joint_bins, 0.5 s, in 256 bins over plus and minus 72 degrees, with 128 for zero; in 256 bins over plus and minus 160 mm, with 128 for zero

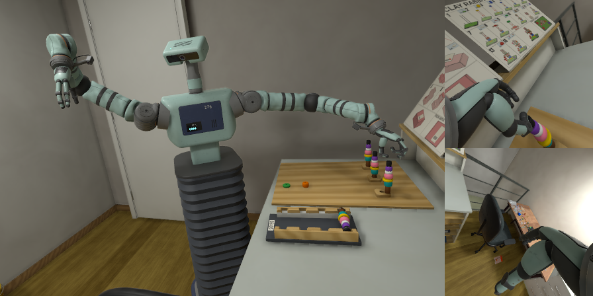R joints 40 126 -10 101 149 -92 43, 338 -421 513, 0 0 -100, 100 0 0, 81, tips 13 -10 103, 18 89 104, 3 90 105. L joints 4 81 -6 80 83 -45 44, 464 626 167, 26 -11 -96, -84 -51 -17, 15, tips 14 -20 90, 14 -58 92, 6 -36 62. Torso joints 401. Base. Camera 1279 -111 565, -95 15 -29, 19 97 -13

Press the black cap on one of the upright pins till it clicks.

128 128 128 128 128 128 128 255 128 128 128 128 128 128 128 128 128 127 117 134 141 61 128 162 48 128 128 128 128 128 128 128 128 128 128 128 128 128
